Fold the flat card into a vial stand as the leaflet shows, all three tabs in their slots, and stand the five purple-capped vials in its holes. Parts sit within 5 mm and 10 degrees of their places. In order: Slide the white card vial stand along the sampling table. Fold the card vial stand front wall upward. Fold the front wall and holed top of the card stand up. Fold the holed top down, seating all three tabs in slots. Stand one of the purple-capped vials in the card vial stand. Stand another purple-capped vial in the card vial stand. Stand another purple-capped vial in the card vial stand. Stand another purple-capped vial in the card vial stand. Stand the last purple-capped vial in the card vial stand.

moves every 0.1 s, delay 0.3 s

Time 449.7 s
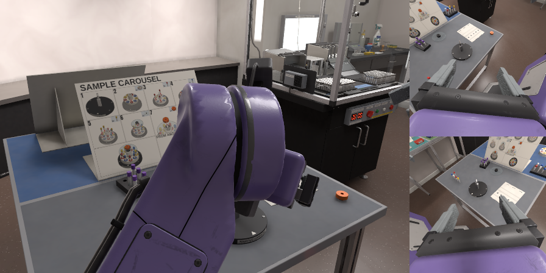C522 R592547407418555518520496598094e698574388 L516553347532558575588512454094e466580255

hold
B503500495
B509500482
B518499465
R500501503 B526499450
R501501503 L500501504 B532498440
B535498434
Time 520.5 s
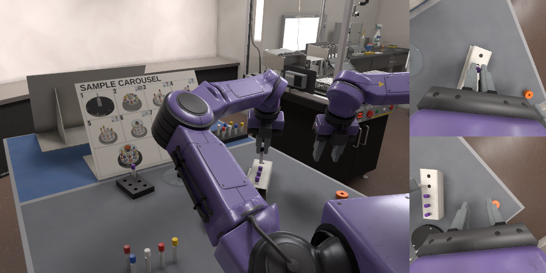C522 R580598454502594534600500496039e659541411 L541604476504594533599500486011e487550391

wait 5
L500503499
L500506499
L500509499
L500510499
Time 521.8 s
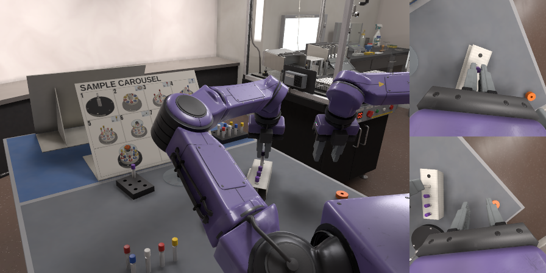C522 R580598454502594534600500496039e659541411 L542607475505594533599500486011e487551392

L500500499
hold
L500501500
L500509500
L500517500
L500522500
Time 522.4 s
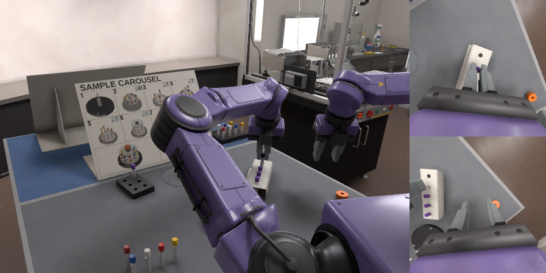C522 R580598454502594534600500496039e659541411 L542608475505594533599500486011e487552392

L500520500500500500508
L500514500
hold
hold
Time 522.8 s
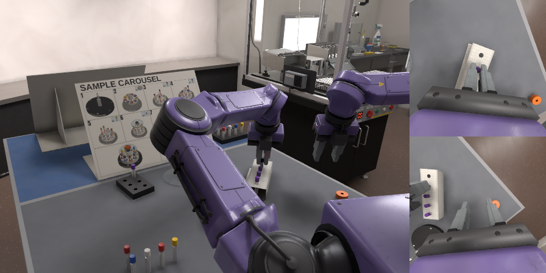C522 R580598454502594534600500496039e659541411 L542613475505594533599500486011e486553392

hold
hold
L500495499
L499489499
L497479498
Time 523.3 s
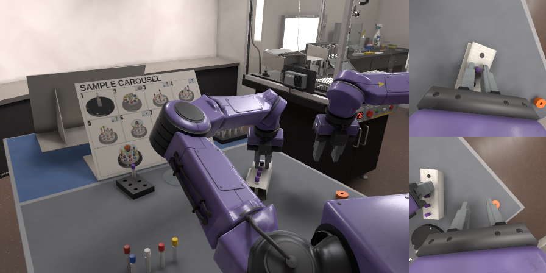C522 R580598454502594534600500496039e659541411 L542615475505594533599500486019e486555393

L491473498
L477473497
L461477496
L445484495
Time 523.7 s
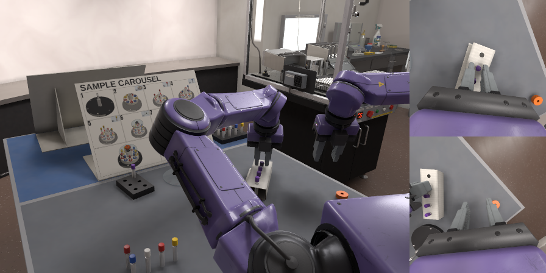C522 R580598454502594534600500496039e659541411 L541612475505594533599500486019e486553392

L435489494500501500500
L429492494
L427493494
L427494494
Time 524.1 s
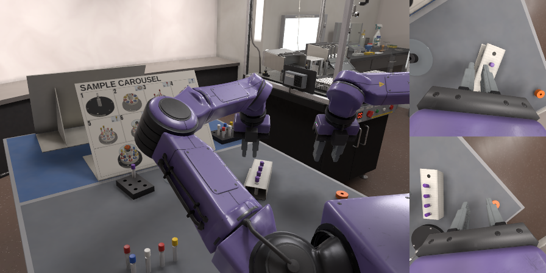C522 R580598454502594534600500496039e659541411 L529605474505594533599500486019e480551387

L426495494
L426496494
L426498494501500500500
L426500494
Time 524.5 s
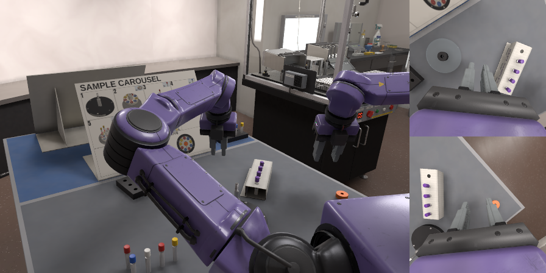C522 R580598454502594534600500496039e659541411 L506602471505594533599500485019e469553377

L426501494
L425502494
L426502494
L427503494
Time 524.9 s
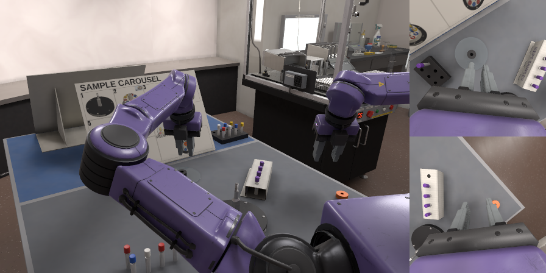C522 R580598454502594534600500496039e659541411 L482602469506594534599500485019e462557369

L431503494500500501500
L444502495
L459502497
L477501498
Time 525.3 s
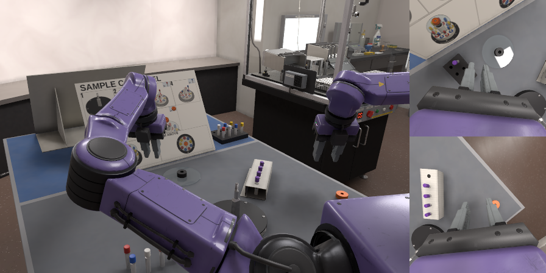C522 R580598454502594534600500496039e659541411 L459602466506594534599499485019e458560364

L489500499
hold
hold
hold
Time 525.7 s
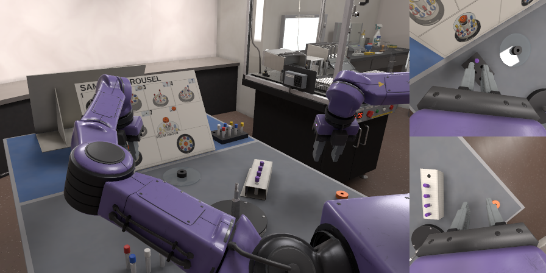C522 R579598454502594534600500496039e659541411 L446603465505594534599500485019e457562364

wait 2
L501505502
L502510504
L502518507
L502523508
L502524509
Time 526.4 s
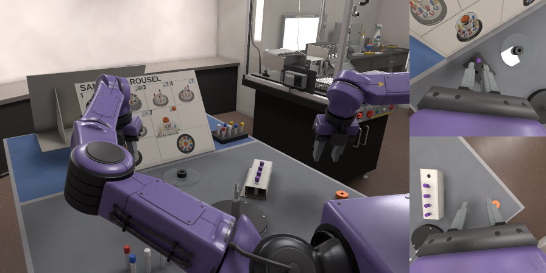C522 R580598454502594534600500496039e659541411 L446603465505594534599500485019e457562364

L502522508
L502517506
L501512504
L500507502
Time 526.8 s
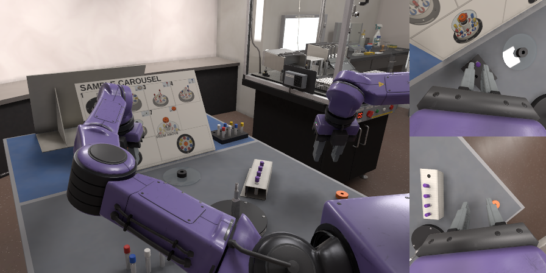C522 R579598454502594534600500496039e659541411 L446610467505594534599500485019e458563366

hold
hold
L500500500500500500497
hold
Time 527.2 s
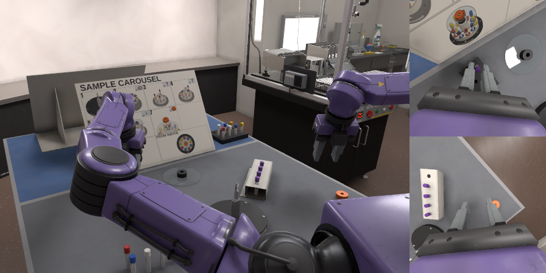C522 R580598454502594534600500496039e659541411 L446614469505594534599500485019e458565367

L501500500500500500497
hold
L501500500500500500497
hold
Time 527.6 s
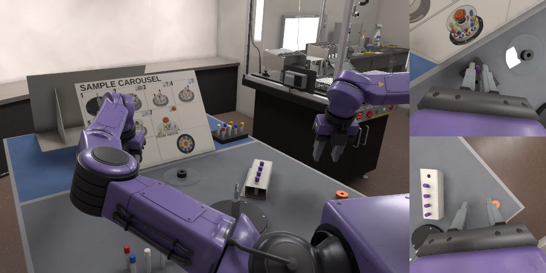C522 R580598454502594534600500496039e659541411 L446615469505594534599500485016e458565367

L500500500500500500497
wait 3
L500496500
L500490500
L500478500
L501466500
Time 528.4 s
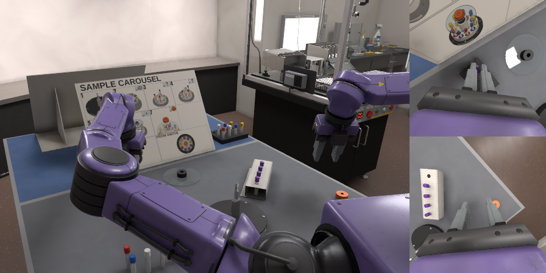C522 R580598454502594534600500496039e659541411 L447615469505594534599500485011e458565367

L507458501
L516456502
L533466504
L549479506
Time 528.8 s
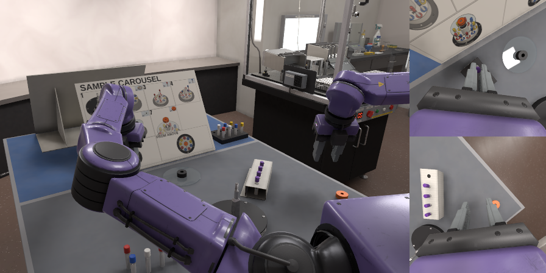C522 R579598454502594534600500496039e659541411 L447608469505594534599500485011e459563368

L562490507
L568496508
L571499508
L572500508
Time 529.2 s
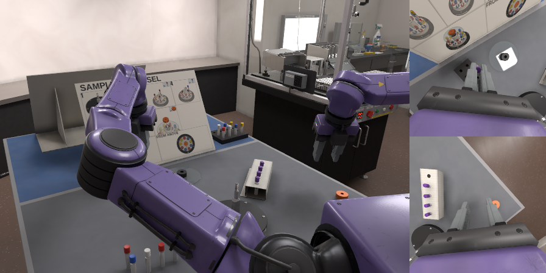C522 R579598454502594534600500496039e659541411 L457597471505594534599500485011e461558369

L572501507
L573501508
L573501508
L573502508
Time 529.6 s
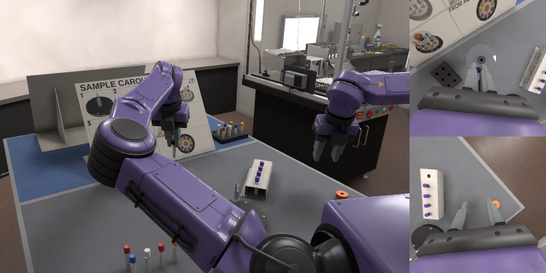C522 R580598454502594534600500496039e659541411 L479597474504594534599501485011e464555372

L573501508
L572502508
L572501508
L572501508
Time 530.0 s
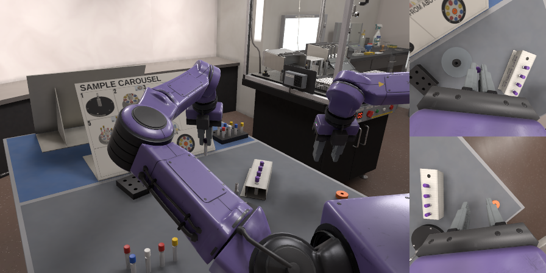C522 R580598454502594534600500496039e659541411 L502597477505594534599501485011e471552379

L570503508
L565505507
L553511506
L540516504
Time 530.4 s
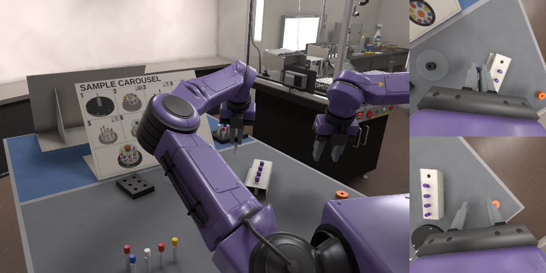C522 R580598454502594534600500496039e659541411 L525598481505594534599501485011e481550387

L525516502
L514514501
hold
L503505500
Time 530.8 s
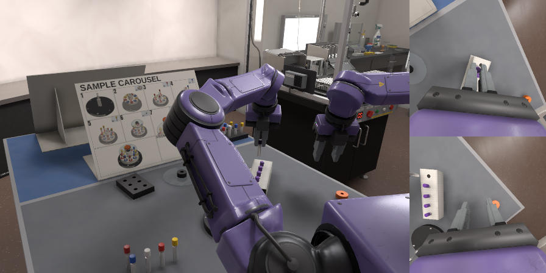C522 R580598454502594534600500496039e659541411 L542601483505594534599501485011e492550394

hold
hold
L500500500
hold
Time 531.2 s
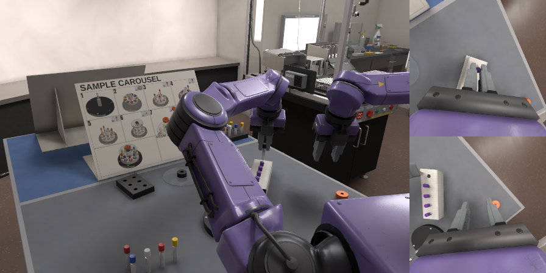C522 R580598454502594534600500496039e659541411 L544604483505594534599500485011e493551395

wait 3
L500503500
L499506500
L499509499
L500510500
L500508500
hold
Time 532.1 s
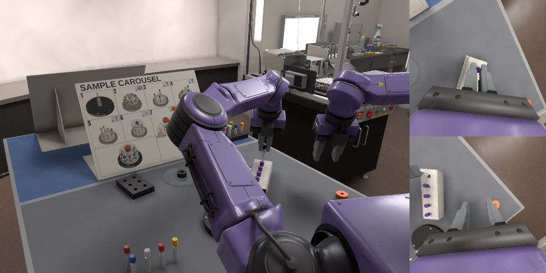C522 R580598454502594534600500496039e659541411 L544605483505594534599500485011e493552396

hold
hold
hold
L500509499
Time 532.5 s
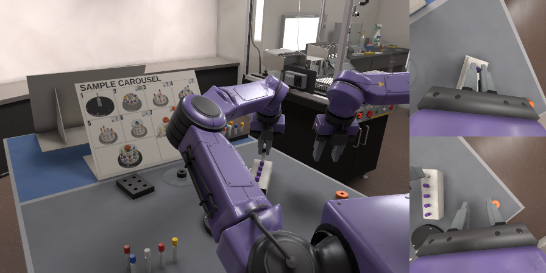C522 R580598454502594534600500496039e659541411 L544608483505594534599500485011e493553396

L500517499
L500522500
L500520500500501500508
L500514500
hold
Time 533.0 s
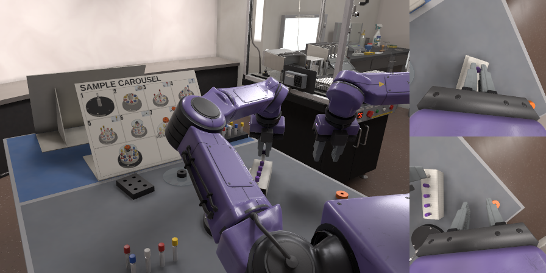C522 R580598454502594534600500496039e659541411 L544610483505594534599500485011e492554396

hold
hold
hold
L500496500
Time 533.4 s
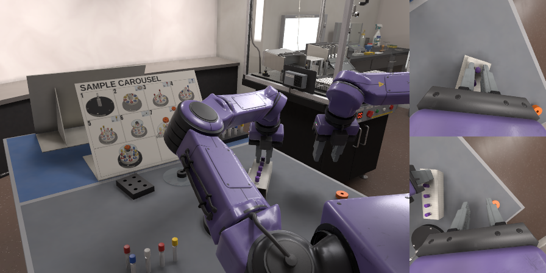C522 R580598454502594534600500496039e659541411 L544615483505594534599500484019e492556397

L500491499
L500481498
L499473495500500500509
L498466489
L496462480500500500516
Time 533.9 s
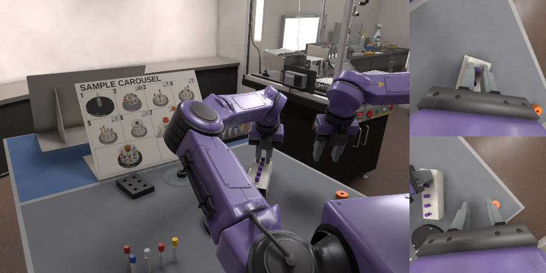C522 R580598454502594534600500496039e659541411 L544614483505594534599500484019e492556397

L495460470
L493459462500500500512
L493459458
L493461459499500500505
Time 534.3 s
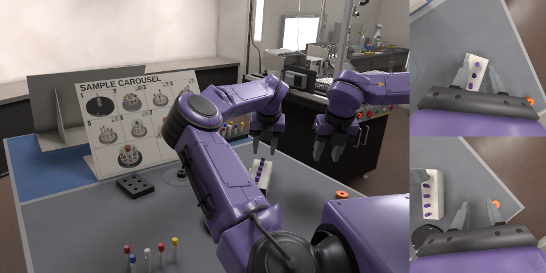C522 R580599454502594534600500496039e659541411 L544605480505594534599500484040e491551394

L494469466
L496477475
L497487485
hold
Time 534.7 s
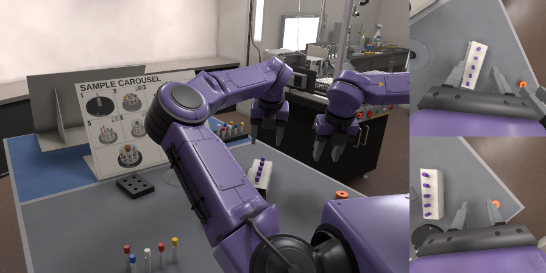C522 R580598454502594534600500496039e659541411 L542592468505594535599500484057e484544385

hold
hold
hold
hold
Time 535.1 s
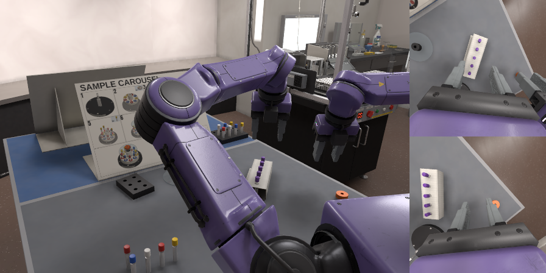C522 R580598454502594534600500496039e659541411 L541586462505594534599500484057e482542381

hold
hold
hold
hold
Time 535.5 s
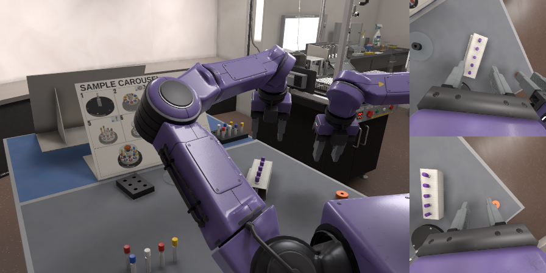C522 R580598454502594534600500496039e659541411 L541586462505594534599500484057e482542381

hold
hold
hold
hold
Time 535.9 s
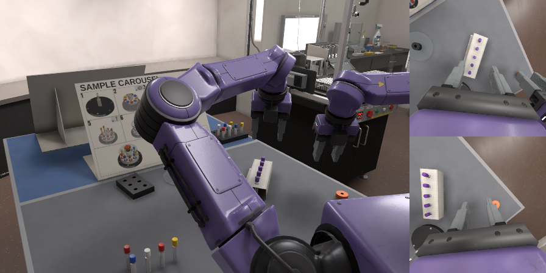C522 R580598454502594534600500496039e659541411 L541586462505594534599500484057e482542381

done
